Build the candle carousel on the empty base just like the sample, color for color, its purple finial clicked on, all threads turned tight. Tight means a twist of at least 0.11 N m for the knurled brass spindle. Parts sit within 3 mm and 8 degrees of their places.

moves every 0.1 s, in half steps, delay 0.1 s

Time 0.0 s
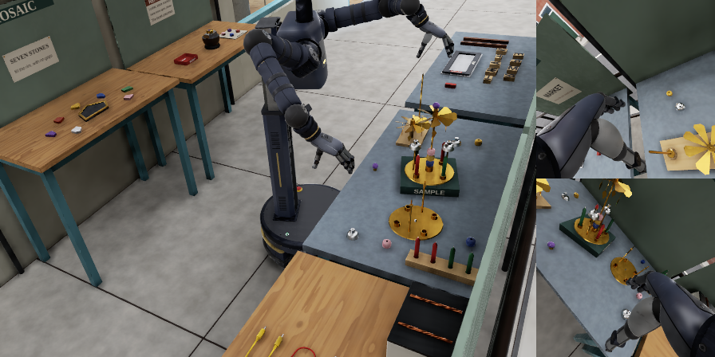C536 R528725577500600500598500478096t515488623i521606624m504606625r487607622l472604602e476638641 L646693706500600500402500522096t515512623i521394624m504394625r487393622l472396602e619666790

hold
B500500498
B500500494
B500500487
B500500479
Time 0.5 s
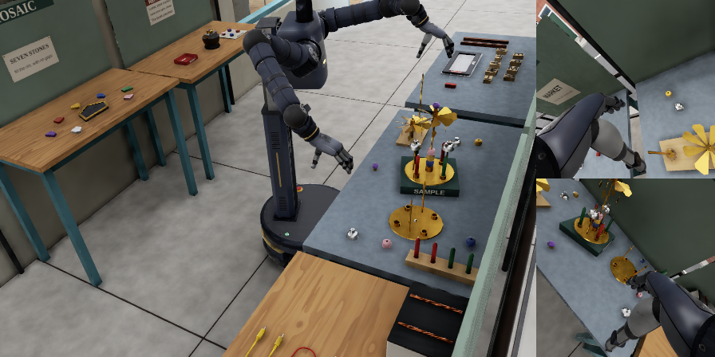C536 R526725576500600500597500477096t515488623i521606624m504606625r487607622l472604602e475638641 L646693705500600500403500523096t515512623i521394624m504394625r487393622l472396602e619666789

R498500499 B500500472
R496500498 B500500466
B500500460
L498500499 B500500455
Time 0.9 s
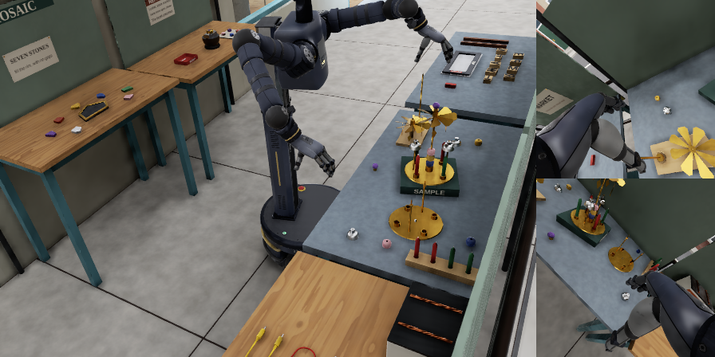C536 R510725576500600500595500469096t515488623i521606624m504606625r487607622l472604602e466638644 L640693693500600500405500531096t515512623i521394624m504394625r487393622l472396602e621666781

R499500502 B500500449
B500500444
R497500501 L498498499 B500500439
B500500434
